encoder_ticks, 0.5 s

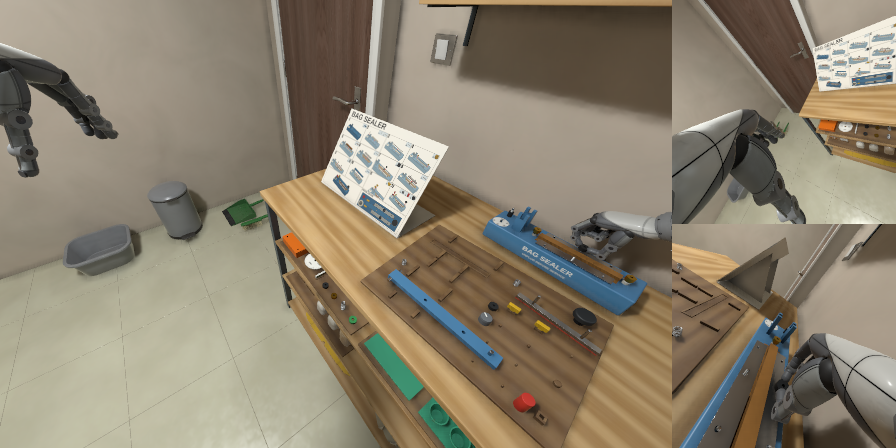R joints 45 81 -50 67 127 -48 -52, 664 -617 74, 14 9 -99, 84 51 17, 3, tips 17 37 122, 19 65 123, 7 48 68, -11 47 60. L joints 63 112 -28 132 102 -76 48, 472 398 414, 0 0 -100, -100 0 0, 104, tips 9 10 133, 25 -112 135, 6 -113 135, -11 -113 131. Torso joints 663. Base. Camera 139 4 571, 76 5 -65, 6 -100 0
2564,2969,1475,2806,3493,1506,1452,3,17,37,122,19,65,123,7,48,68,-11,47,60,2766,3321,1724,3547,3204,1183,2598,104,9,10,133,25,-112,135,6,-113,135,-11,-113,131,663,0,0,2048

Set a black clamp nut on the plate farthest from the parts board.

2587,3037,1353,2950,3405,1700,1695,0,16,45,119,20,57,120,7,48,68,-11,47,60,2767,3319,1726,3545,3205,1181,2597,104,9,10,133,25,-112,135,6,-113,135,-11,-113,131,662,0,0,2048
